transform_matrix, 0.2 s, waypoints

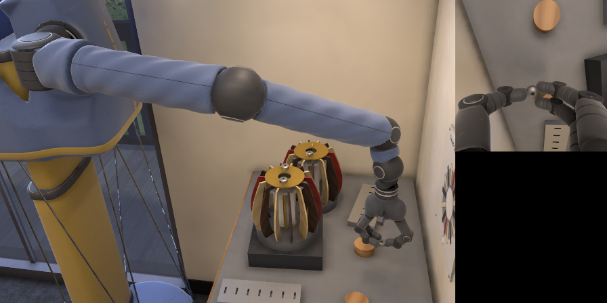R 969 -241 116, 1 0 -100, -94 35 -1, 13, tips 0 -18 158, 15 18 160, -15 17 160. Base. Camera 779 -1312 1071, -18 84 -51, 98 16 -10
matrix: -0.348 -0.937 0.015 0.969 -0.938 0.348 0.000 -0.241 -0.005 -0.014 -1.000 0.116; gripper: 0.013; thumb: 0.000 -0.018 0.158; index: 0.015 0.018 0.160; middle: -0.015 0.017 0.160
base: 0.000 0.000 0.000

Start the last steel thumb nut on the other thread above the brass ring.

matrix: 0.403 -0.915 0.003 0.917 -0.915 -0.403 0.006 -0.139 -0.004 -0.005 -1.000 0.162; gripper: 0.000; thumb: 0.000 -0.005 0.151; index: 0.015 0.005 0.153; middle: -0.015 0.005 0.154
base: 0.000 0.000 -0.001
